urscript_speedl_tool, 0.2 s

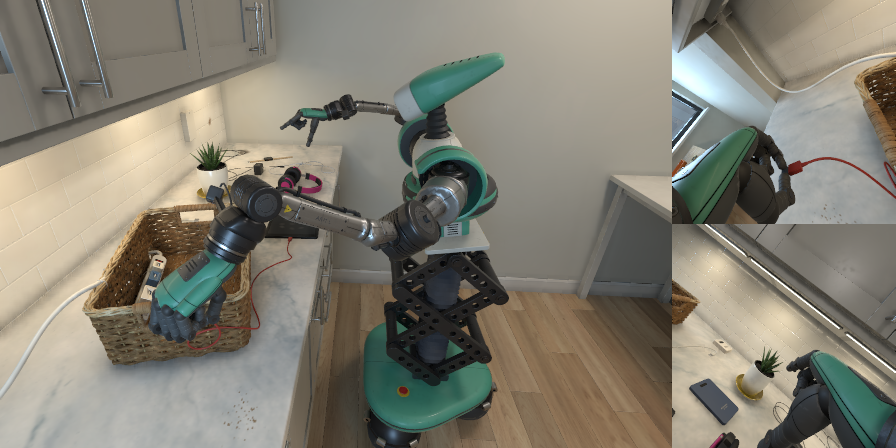R -145 357 1370, -57 81 -10, -80 -58 -16, 69, tips 15 -10 124, 15 104 124, 6 44 74, -10 40 66, -21 39 60. L -204 392 399, -4 100 -4, 79 5 61, 0, tips 17 -35 106, 19 -55 108, 6 -43 69, -10 -41 61, -21 -40 55. Base. Camera 1494, 0 47 88, 100 -1 0

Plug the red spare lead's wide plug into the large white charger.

speedl(in_tool([0.000, 0.000, 0.000, 0.00, 0.00, 0.00]), a=5) # right
rq_move(72) # right
set_thumb([0.000, 0.000, 0.000]) # right
set_index([0.000, 0.000, 0.000]) # right
set_middle([0.000, 0.000, 0.000]) # right
set_ring([0.000, 0.000, 0.000]) # right
set_little([0.000, 0.000, 0.000]) # right
speedl(in_tool([0.001, 0.002, 0.001, 0.00, 0.00, 0.00]), a=5) # left
rq_move(255) # left
set_thumb([0.000, 0.000, 0.000]) # left
set_index([0.000, 0.000, 0.000]) # left
set_middle([0.000, 0.000, 0.000]) # left
set_ring([0.000, 0.000, 0.000]) # left
set_little([0.000, 0.000, 0.000]) # left
set_base([0.000, 0.000, 0.00])
